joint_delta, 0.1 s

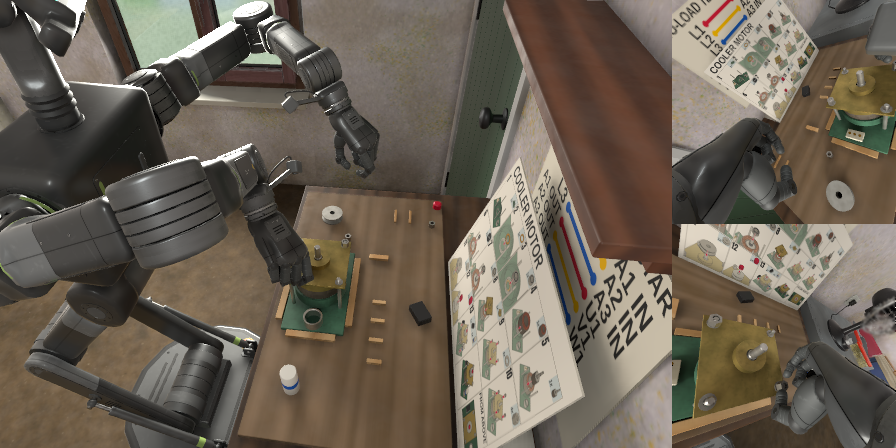R joints 119 6 -115 118 87 -93 141, 363 -47 105, -8 -10 -99, 80 -60 0, 9, tips 17 29 106, 18 64 108, 6 44 74, -10 40 66, -22 39 60. L joints 109 63 -101 117 86 -56 23, 454 207 164, 0 0 -100, -82 57 0, 9, tips 17 -30 106, 18 -64 108, 6 -43 74, -10 -40 66, -22 -39 60. Torso joints 290. Base. Camera 546 -530 744, -13 70 -70, 99 15 -3

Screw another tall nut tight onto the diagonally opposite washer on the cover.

R520569478603335610304501t500500500i500500500m500500500r500500500l500501500 L499500499499499501500501t500500500i500499501m500500499r500500500l501500500 T501 B500500500
